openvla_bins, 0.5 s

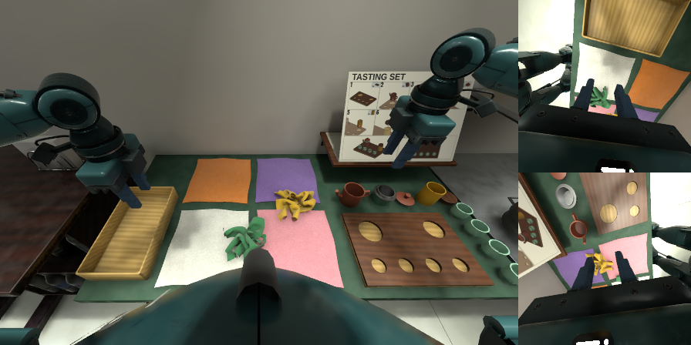R 313 -38 445, 1 70 72, -5 72 -69, 38. L -260 47 414, 0 69 72, -1 -72 69, 38. Base. Head 0 46. Camera 612, 0 -70 -72

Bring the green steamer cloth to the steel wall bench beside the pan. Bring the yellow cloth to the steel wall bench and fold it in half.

107 131 139 132 170 177 89 141 140 137 128 113 113 88 128 128 128 128 128
